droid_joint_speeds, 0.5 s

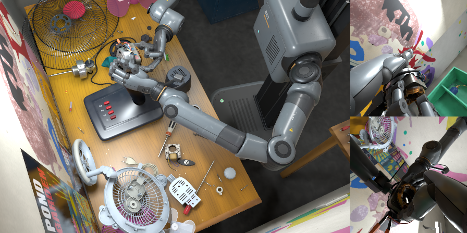R joints 50 45 -34 103 -121 10 89, 640 38 395, 94 21 28, -21 98 -2, 69, tips 16 4 124, 27 90 125, 6 90 124, -14 43 57. L joints 68 70 -56 96 -137 -5 -52, 662 43 411, 18 -98 0, -95 -17 -26, 0, tips 67 -95 79, 27 -81 105, 6 -84 111, -15 -74 104. Torso joints 554. Base. Camera 676 656 1384, -12 -36 -93, -98 22 4

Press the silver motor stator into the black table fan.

[-0.03, -0.01, 0.02, 0.03, -0.01, 0.02, 0.00, 0.44, 0.000, 0.000, 0.000, 0.000, 0.000, 0.000, 0.000, 0.000, 0.000, 0.000, 0.000, 0.000, 0.00, 0.00, 0.00, 0.00, 0.00, 0.00, 0.00, 1.00, 0.000, 0.000, 0.000, 0.000, 0.000, 0.000, 0.000, 0.000, 0.000, 0.000, -0.009, 0.003, 0.000, 0.000, 0.000, 0.000]
